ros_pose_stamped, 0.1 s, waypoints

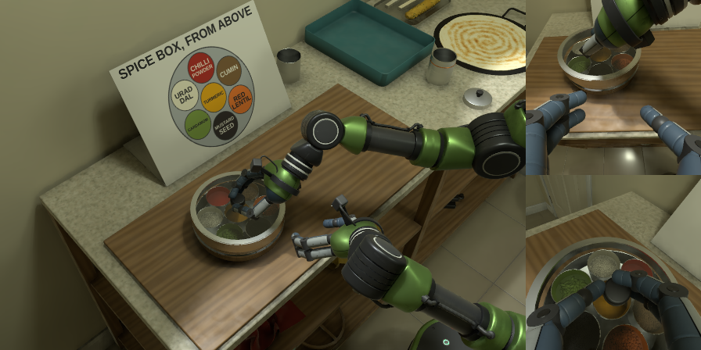R 691 150 110, 72 30 -63, 52 -83 20, 15, tips 0 -17 144, 12 7 143, -12 23 148. L 505 169 141, 74 -21 -64, -37 -92 -12, 62, tips 0 40 145, 12 -38 147, -12 -40 147. Camera 304 726 990, 32 -57 -76, -87 -48 -1
right_pose: {position: {x: 0.6911, y: 0.1496, z: 0.1103}, orientation: {x: -0.856, y: -0.291, z: -0.427, w: 0.028}}
right_gripper: {position: 0.0152}
right_thumb: {thumb_x: 0.0000, thumb_y: -0.0170, thumb_z: 0.1439}
right_index: {index_x: 0.0115, index_y: 0.0072, index_z: 0.1427}
right_middle: {middle_x: -0.0115, middle_y: 0.0234, middle_z: 0.1477}
left_pose: {position: {x: 0.5052, y: 0.1691, z: 0.1413}, orientation: {x: 0.884, y: -0.195, z: 0.424, w: 0.025}}
left_gripper: {position: 0.0615}
left_thumb: {thumb_x: 0.0000, thumb_y: 0.0397, thumb_z: 0.1453}
left_index: {index_x: 0.0115, index_y: -0.0384, index_z: 0.1468}
left_middle: {middle_x: -0.0115, middle_y: -0.0396, middle_z: 0.1469}

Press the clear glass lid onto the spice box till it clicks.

right_pose: {position: {x: 0.6915, y: 0.1498, z: 0.1167}, orientation: {x: -0.858, y: -0.287, z: -0.425, w: 0.025}}
right_gripper: {position: 0.0008}
right_thumb: {thumb_x: 0.0000, thumb_y: -0.0080, thumb_z: 0.1408}
right_index: {index_x: 0.0115, index_y: 0.0084, index_z: 0.1437}
right_middle: {middle_x: -0.0115, middle_y: 0.0051, middle_z: 0.1417}
left_pose: {position: {x: 0.5051, y: 0.1688, z: 0.1413}, orientation: {x: 0.884, y: -0.195, z: 0.424, w: 0.025}}
left_gripper: {position: 0.0621}
left_thumb: {thumb_x: 0.0000, thumb_y: 0.0391, thumb_z: 0.1452}
left_index: {index_x: 0.0115, index_y: -0.0385, index_z: 0.1469}
left_middle: {middle_x: -0.0115, middle_y: -0.0392, middle_z: 0.1469}
